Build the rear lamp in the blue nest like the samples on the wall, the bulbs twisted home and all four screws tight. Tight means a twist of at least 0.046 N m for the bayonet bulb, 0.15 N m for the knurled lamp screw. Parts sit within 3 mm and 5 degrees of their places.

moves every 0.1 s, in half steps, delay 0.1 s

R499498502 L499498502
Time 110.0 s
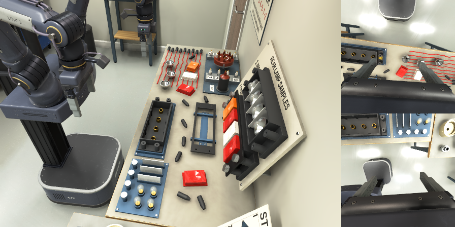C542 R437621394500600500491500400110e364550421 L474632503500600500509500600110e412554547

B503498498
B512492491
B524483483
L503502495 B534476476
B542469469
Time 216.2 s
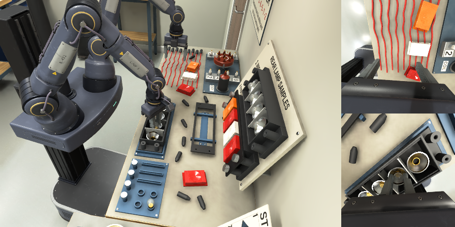C542 R487683433500600501433501426024e441563418 L508664541500600499597500474091e448555537

hold
hold
R497498498500500500510
R497498498500500500508
hold
hold
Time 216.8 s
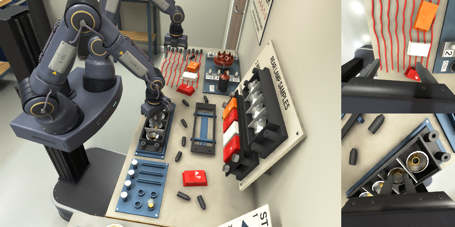C542 R487683433500600500431500428033e440562419 L508664541500600499597500474091e448555537

R498484499
R497460498
R498444477500494500506
R499446444500484500500
R499464415500478500500
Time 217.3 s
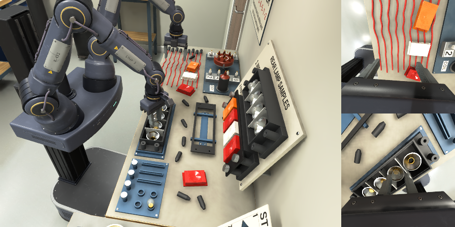C542 R487673427500600500435500424037e434558412 L508664541500600499597500474091e448555537

R498484398500476500500
R500496392500474500500
R500500392500474500500
R499500389500474500500
R498500388500472500500
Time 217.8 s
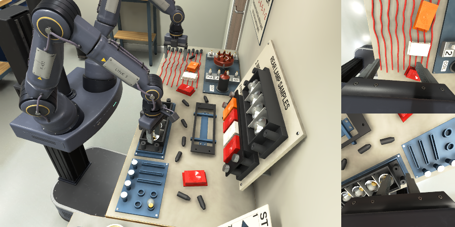C542 R488671401500600501454501411037e431557398 L508664541500600499597500474091e448555537

R499498389498472499500
R499498389498472499500
R499500389498472499500
R499500386500472500500
R499500389500472500500
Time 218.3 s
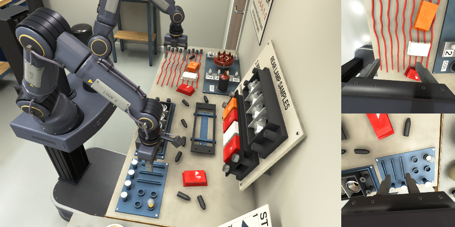C542 R488671370500600501479501402037e429561383 L508664541500600499597500474091e448555537

R500502395498474499500
R499508408498476499500
R497520436499478502500
R499522466500484500500
hold
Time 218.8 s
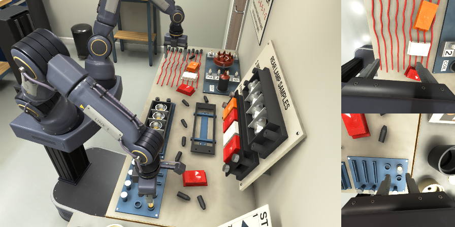C542 R488674346500600501501501400037e430567371 L508664541500600499597500474091e448555537

R498500499
hold
hold
R499518502497500501500
R499536502
R499542502
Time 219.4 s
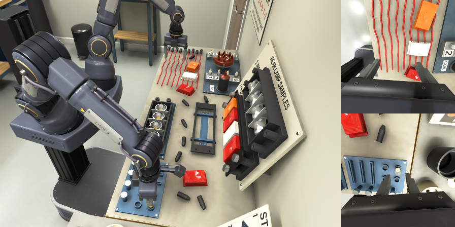C542 R488676346500600500503500400037e431569370 L508664541500600499597500474091e448555537

R497538501
R497522501
hold
hold
R497498501498500499496
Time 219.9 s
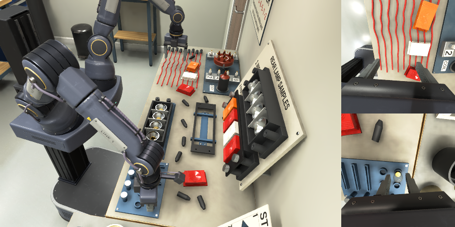C542 R488684346500600500503500400037e434573368 L508664541500600499597500474091e448555537

hold
R500498500500500500496
R500498500500500500496
hold
R497498501500500500496
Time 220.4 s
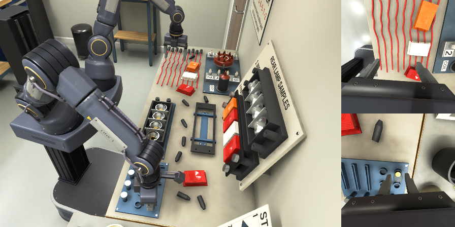C542 R488684346500600499503499400033e435572369 L508664541500600499597500474091e448555537

hold
R498498499501500498496
hold
R497500501500500500496
hold
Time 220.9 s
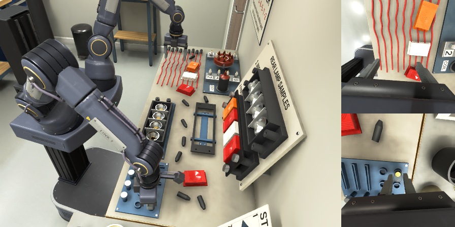C542 R488684346500600500503500400026e434572368 L508664541500600499597500474091e448555537

R497500501500500500496
hold
R497500501500500500496
R497496501500500500505
R500474500
R499450502
R497430508
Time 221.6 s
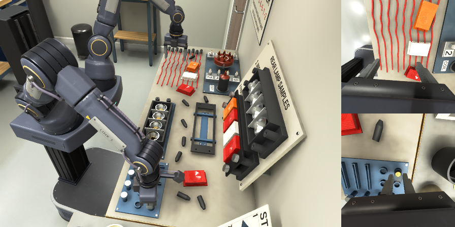C542 R488682346500600499503499400023e433571369 L508664541500600499597500474091e448555537

R498428518500496500500
R496444538500484500500
R496470560502470501500
R495486576500466500500
R495496588500464500500
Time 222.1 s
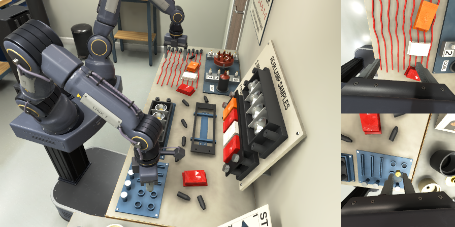C542 R488667354500600500515500401023e426563374 L508664541500600499597500474091e448555537

R495498588500464500500
R496500586502464501500
R496500586500464500500
R495500588500464500500
R493498587500464500500
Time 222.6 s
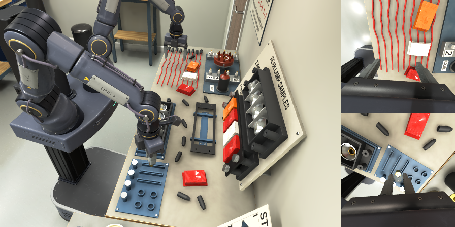C542 R487667378500600499547499412023e425560380 L508664541500600499597500474091e448555537

R494500585502466501500
R494500585502466501500
R495500588500464500500
R493500589500464500500
R495504583500466500500
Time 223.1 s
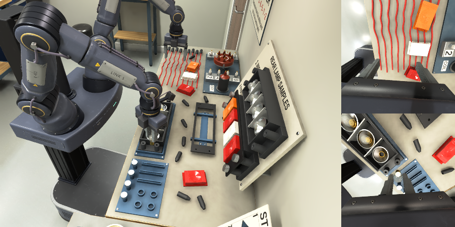C542 R486667402500600499574500433023e427558386 L508664541500600499597500474091e448555537

R495518569500470500500
R495532547503478499500
R496542521503490499500
R497544505
R498528499500500500500
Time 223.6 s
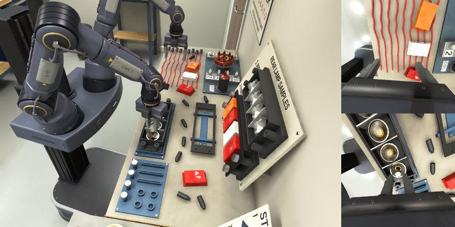C542 R485673418500600500588500452023e435561391 L508664541500600499597500474091e448555537

hold
hold
hold
hold
R499500497
R499502497
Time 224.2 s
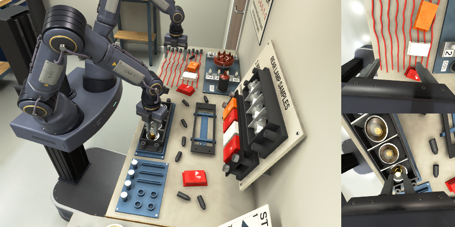C542 R485677418500600500588500452023e437562392 L508664541500600499597500474091e448555537

R499506497501500498500
R498508499
R497510501
R497510501
R498510499
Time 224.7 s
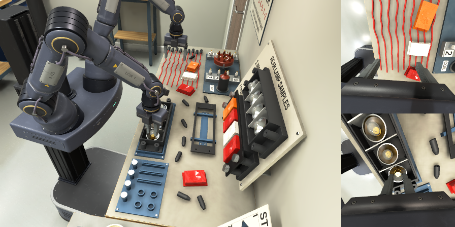C542 R485679418500600500588500452023e438563392 L508664541500600499597500474091e448555537

R498510499
R498510499
R498510499
R498506499
hold
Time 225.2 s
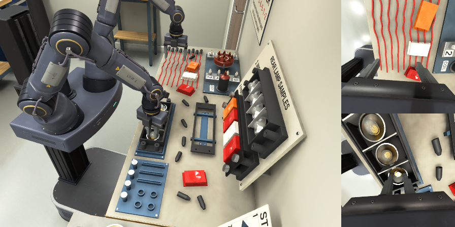C542 R485682418500600500588500452024e440565392 L508664541500600499597500474091e448555537

R498498499
hold
hold
hold
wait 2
R498500499500546500500
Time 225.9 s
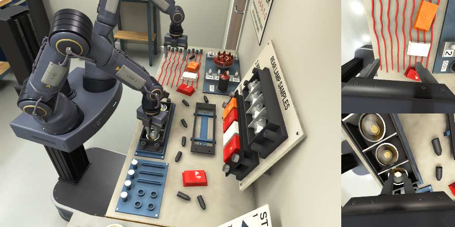C542 R485682418500600500588500452024e440565392 L508664541500600499597500474091e448555537

R498500499500592500500
R498500499500606500500
R498498499500606500500
R498498499500606500500
R498498499500608500500
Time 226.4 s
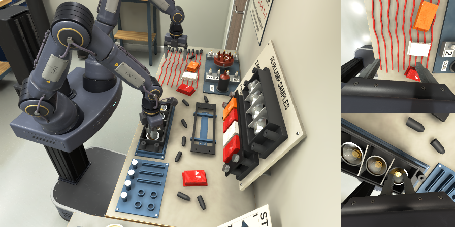C542 R485682418500600500532500405023e440562400 L508664541500600499597500474091e448555537

R498498499500606500500
R498498499500602500500
R498498499501578498500
R498498499499550497500
R497498498500530500505
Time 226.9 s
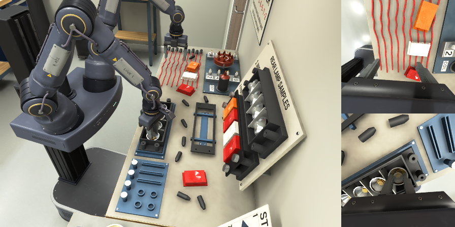C542 R485682418500600500443500418024e439561410 L508664541500600499597500474091e448555537

R497498498500516500500
R498498499500508500500
hold
hold
hold
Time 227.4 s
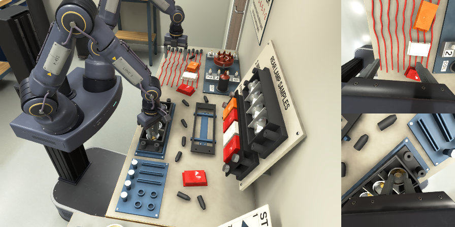C542 R485682418500600500431500427024e439561412 L508664541500600499597500474091e448555537

hold
hold
hold
hold
hold
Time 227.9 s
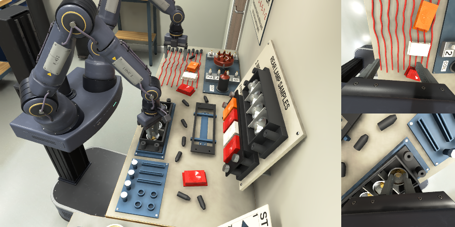C542 R485682418500600500431500427024e439561412 L508664541500600499597500474091e448555537

hold
hold
hold
hold
hold
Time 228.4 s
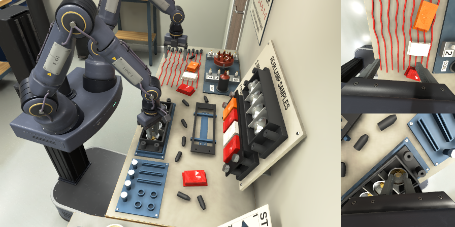C542 R485682418500600500431500427024e439561412 L508664541500600499597500474091e448555537

hold
R498498499500500500510
R498498499500500500507
hold
hold
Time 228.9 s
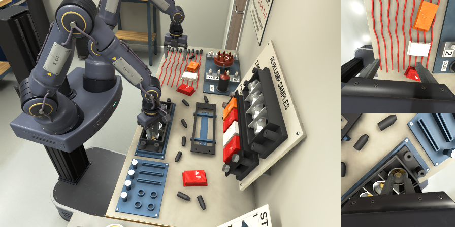C542 R486682418500600500431500427029e439561412 L508664541500600499597500474091e448555537

R496496499
R497476498
R501456496500498500535
R513452480498492499500
R529460464497484498500
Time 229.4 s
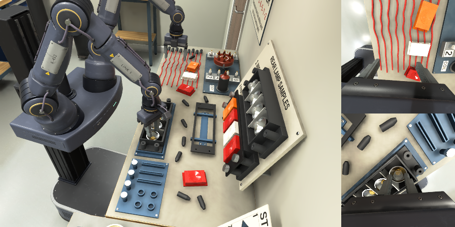C542 R486677418500600500432500427031e435558411 L508664541500600499597500474091e448555537

R545474446498476496500
R556488434498472496500
R557496432498470496500
R558498435498470496500
R557498432498470496500
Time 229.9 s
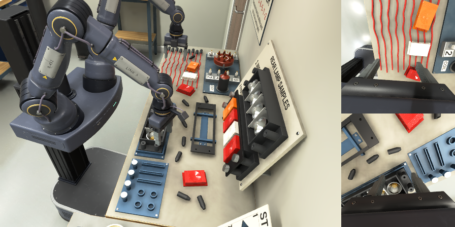C542 R500671401504600498452500412066e439562400 L508664541500600499597500474091e448555537

R557500432498470496500
R559502433499472494500
R561506430499472494500
R557512437499470494500
R547520447499470494500
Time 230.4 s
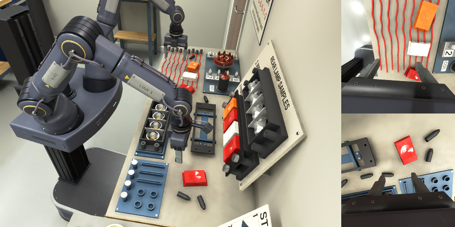C542 R517672383508600498479500402066e448572389 L508664541500600499597500474091e448555537

R534528460499470494500
R523534472499472494500
R513532484499478494500
R504526493499484497500
R500512500
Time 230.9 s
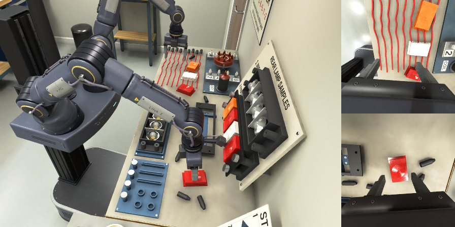C542 R525680375512599500502500400066e452580383 L508664541500600499597500474091e448555537

hold
hold
R500518500
R501538498
R501544498
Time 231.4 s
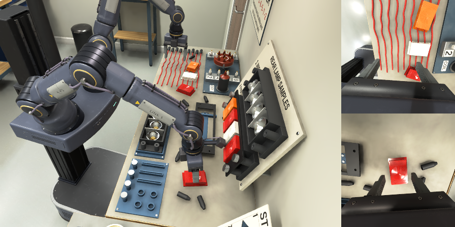C542 R525685375512599500506500400066e454583383 L508664541500600499597500474091e448555537

R503536499501500498500
R503518499
hold
R497498501
R496500499500500500460
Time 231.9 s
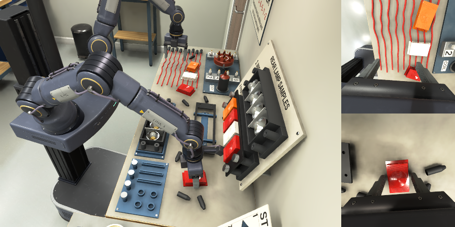C542 R526691375513599501506500400066e456586382 L508664541500600499597500474091e448555537

R498500499500500500460
R498498499500500500460
R497498501500500500460
R497498501500500500460
R498498499500500500490
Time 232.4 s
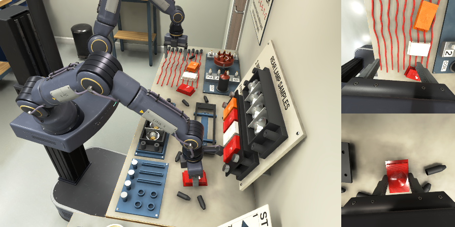C542 R526691375512599501506500400049e456586382 L508664541500600499597500474091e448555537

R498494499500500500490
R498474499500500500490
R497450501
R491432506
R483424515
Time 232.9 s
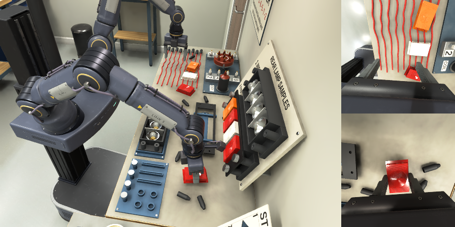C542 R526684375512599501506500400049e454583382 L508664541500600499597500474091e448555537

R466432533500504500500
R448446552500508500500
R437464566500510500500
R432480570500510500500
R429490571500510500500
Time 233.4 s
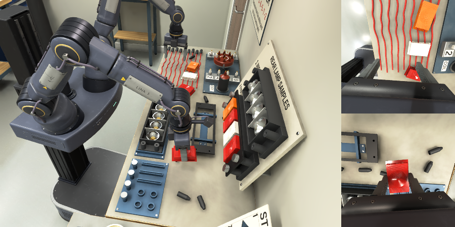C542 R512669390513599500499500400049e440565390 L508664541500600499597500474091e448555537

R428496572502510501500
R427498574502510501500
R430500573500510500500
R431500572500508500500
R434504567502508501500
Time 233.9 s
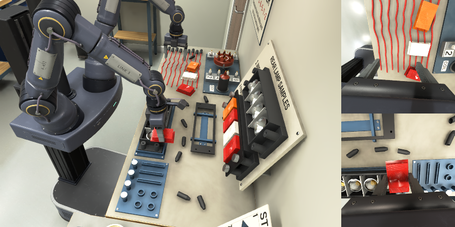C542 R494669408513599499490500401049e431557398 L508664541500600499597500474091e448555537

R451516549502508501500
R470526528
R485520512
R495504504500500500500
hold
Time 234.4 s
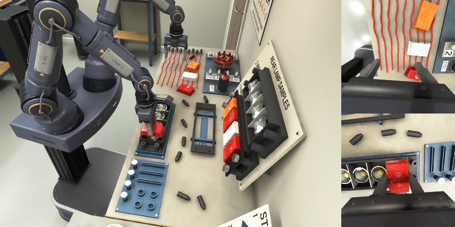C542 R485673418512599499486500401049e429555405 L508664541500600499597500474091e448555537

hold
R499500497
R498504499495500504500
R497508501489502509500
R497508501485502512500
R497508501486500510500
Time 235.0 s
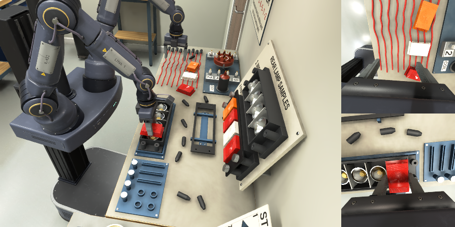C542 R485674418509599495485496401049e431556408 L508664541500600499597500474091e448555537

R498510499
R497510498499500502500
R497510498
R498510499
R502506501
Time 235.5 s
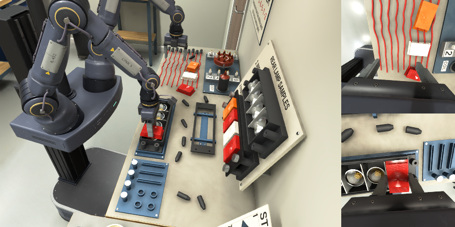C542 R485677418504599489485489402049e435558412 L508664541500600499597500474091e448555537

R505500503
R501502503506500494500
R497504501511500491500
R497506498512500489500
R497506498511500491500
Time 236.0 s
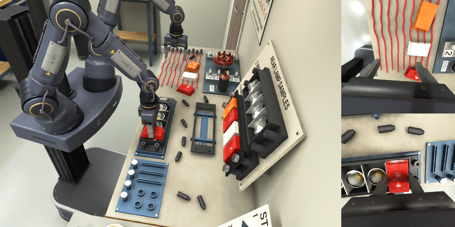C542 R486679419507599493485494401049e435558411 L508664541500600499597500474091e448555537

R497504498507500493500
hold
hold
hold
R497500498500500500510
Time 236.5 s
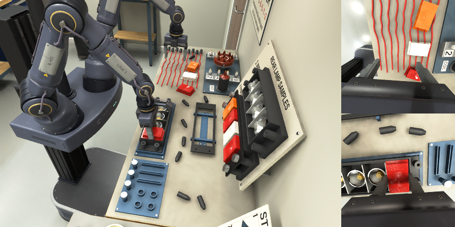C542 R486680418512599498485500401049e434558407 L508664541500600499597500474091e448555537

R497500498500500500508
hold
hold
hold
hold
R498486499 L507502497
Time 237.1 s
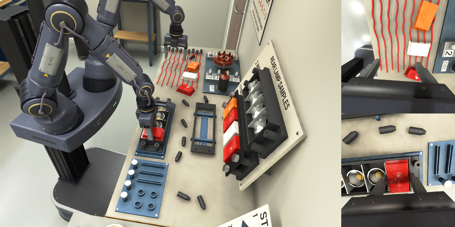C542 R485680418512599498485500401057e434558407 L508664541500600499597500474091e448555537

R498462499 L527510496
R497442491 L548520496
R492430473 L567532497
R486432450501500503540 L571542494
R479446423501500506540 L562550493
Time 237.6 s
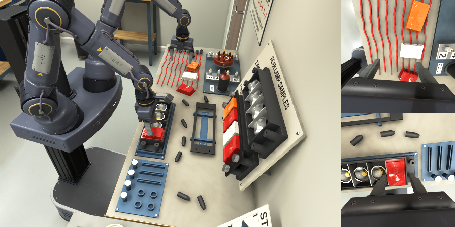C542 R485669416512599498485500401057e425553403 L518669541500600499597500474091e458560537

R475462404502500508540 L547552495
R474478399500500507540 L526548498
R473490396500500507540 L510536499
R473496393501500506533 L502516501
R472498395501500506500
